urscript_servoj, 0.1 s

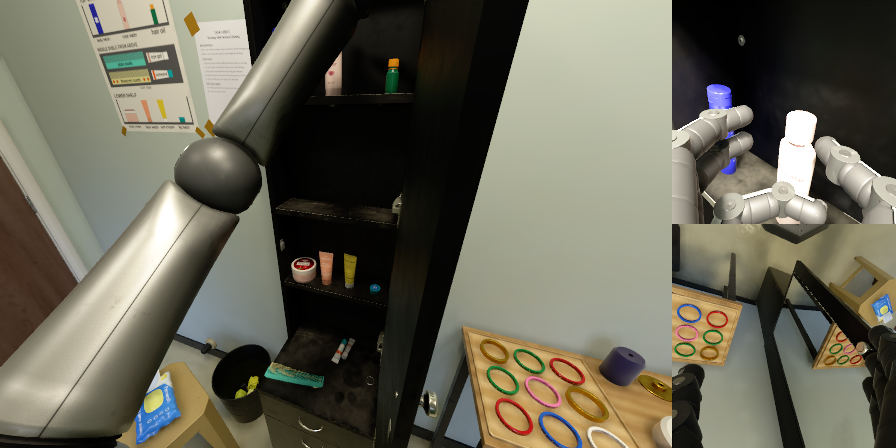R joints 27 121 37 134 -71 68 51, 279 -243 655, 21 32 -93, -44 87 20, 126, tips 0 -75 145, 23 74 147, 0 74 147, -23 74 147. L joints 116 7 -48 54 0 -94 129, 719 216 1036, 82 57 -7, 57 -82 0, 50, tips 0 35 145, 23 -33 146, 0 -33 147, -23 21 106. Torso joints 690. Base. Head 17 25. Camera 142 25 846, 86 27 -43, 30 -95 0
servoj([0.4729, 2.1168, 0.6442, 2.3469, -1.2395, 1.1807, 0.8891]) # right
rq_move(0) # right
set_thumb([0.000, -0.075, 0.145]) # right
set_index([0.023, 0.074, 0.147]) # right
set_middle([0.000, 0.074, 0.147]) # right
set_ring([-0.023, 0.074, 0.147]) # right
servoj([2.0321, 0.1257, -0.8345, 0.9426, -0.0016, -1.6388, 2.2517]) # left
rq_move(154) # left
set_thumb([0.000, 0.035, 0.145]) # left
set_index([0.023, -0.033, 0.146]) # left
set_middle([0.000, -0.033, 0.147]) # left
set_ring([-0.023, 0.021, 0.106]) # left
set_torso([0.690])
set_base([0.000, 0.000, 0.0000])
set_head([0.3017, 0.4374])

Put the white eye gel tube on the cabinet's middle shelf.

servoj([0.4728, 2.1168, 0.6434, 2.3467, -1.2400, 1.1800, 0.8879]) # right
servoj([2.0070, 0.1758, -0.8106, 1.1131, 0.0001, -1.7593, 2.2256]) # left
rq_move(155) # left
set_thumb([0.000, 0.034, 0.145]) # left
